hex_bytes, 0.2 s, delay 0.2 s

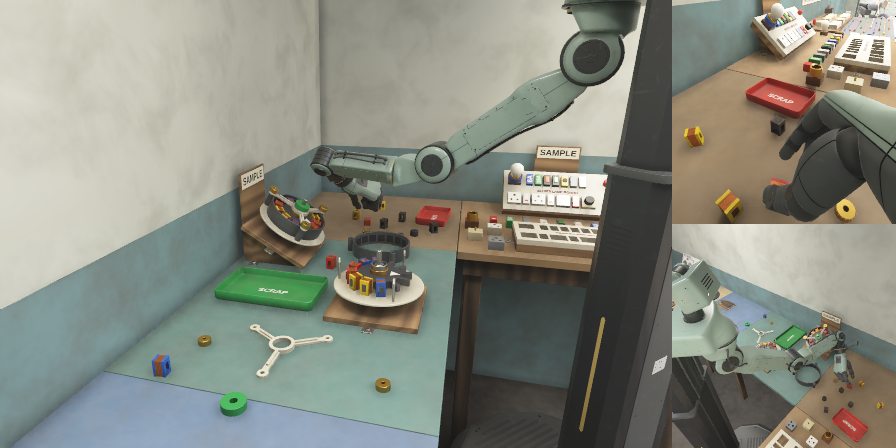R 103 444 1508, 6 82 57, 99 0 -10, 22, tips 19 28 149, 20 84 150, 8 53 90, -14 48 80. Base. Camera 512, 0 32 95, 100 0 0

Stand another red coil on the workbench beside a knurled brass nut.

7A97F786A800800800CF5800800800800800800800800800800800800800800800
